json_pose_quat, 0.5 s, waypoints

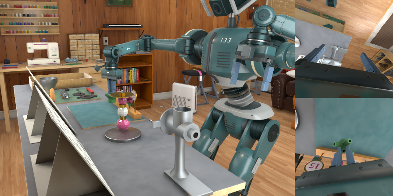R 434 -412 132, 1 -1 -100, 35 -94 1, 14. L 289 329 289, 20 0 -98, 0 100 0, 110. Base. Camera 1013 921 467, -50 -83 -25, -86 51 0
{"right": {"position": [0.434, -0.412, 0.132], "rotation": [0.004, 0.984, 0.176, 0.004], "gripper": 0.014}, "left": {"position": [0.289, 0.329, 0.289], "rotation": [0.101, 0.001, 0.995, 0.001], "gripper": 0.110}, "base": [0.000, 0.000, 0.000]}

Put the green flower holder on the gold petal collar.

{"right": {"position": [0.475, -0.257, 0.231], "rotation": [0.002, 0.894, 0.447, 0.003], "gripper": 0.000}}
